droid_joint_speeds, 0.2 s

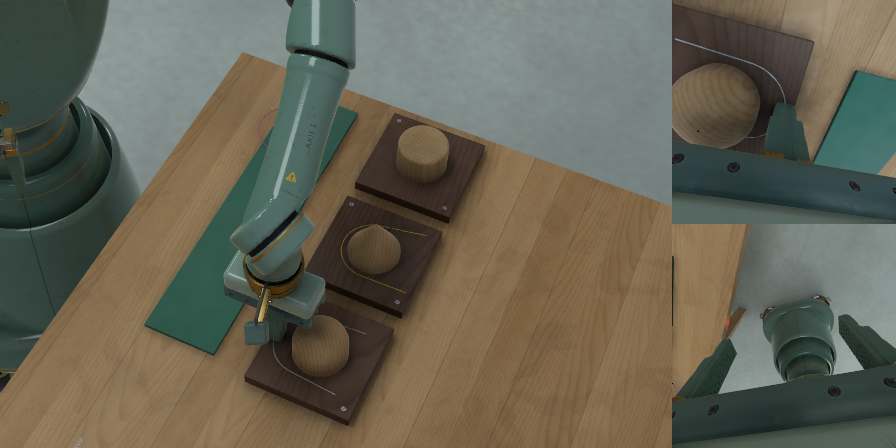R joints 112 13 -89 108 -114 109 -120, 404 4 981, 0 0 -100, -2 -100 0, 110. L joints -62 138 44 81 129 -70 12, 569 341 828, 0 0 -100, -58 -81 0, 0. Torso joints 249. Camera 1261 250 2034, -56 13 -82, 19 98 2

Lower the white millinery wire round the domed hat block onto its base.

[0.00, 0.00, 0.00, -0.01, 0.00, 0.00, -0.01, 0.00, -0.02, 0.01, 0.01, -0.04, 0.02, -0.01, -0.02, 1.00, 0.000]
